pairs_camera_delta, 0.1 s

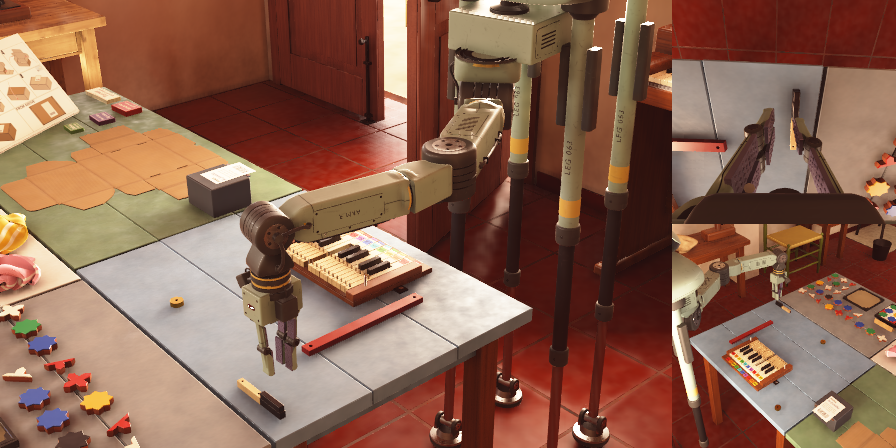R -97 226 1587, 4 89 45, -76 31 -57, 24. Base. Camera 999, -3 -89 -45

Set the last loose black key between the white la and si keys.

position x=+1 y=+0 z=+0 rotation rx=+0.0 ry=-0.1 rz=+0.0 | base forward=+22 left=+6 turn_left=-1.2
